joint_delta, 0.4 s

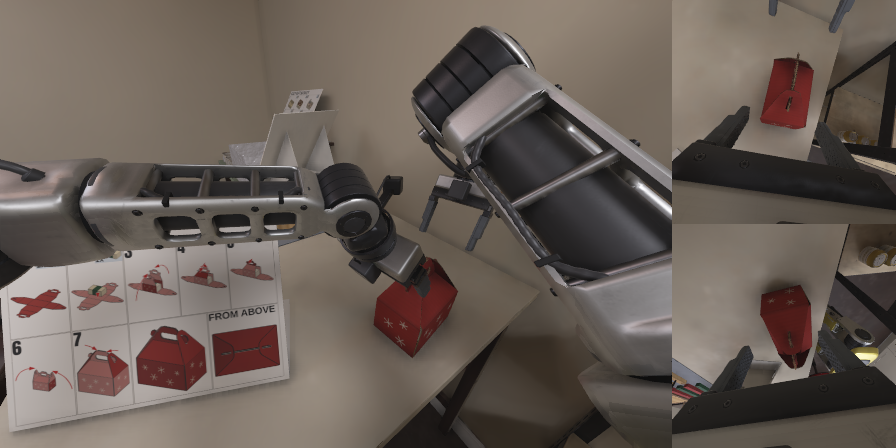R joints 122 1 119 76 -127 -97 8, 419 -411 192, -14 37 -92, -94 -33 1, 92. L joints 105 -7 -93 90 86 -53 -147, 360 -241 190, 20 -56 -80, -94 -33 0, 92. Torso joints 447. Base. Head -22 29. Camera 124 -34 448, 81 -33 -48, -38 -93 0

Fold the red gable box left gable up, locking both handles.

R499548480373497428551518 L526551541529549461469518 B500500500
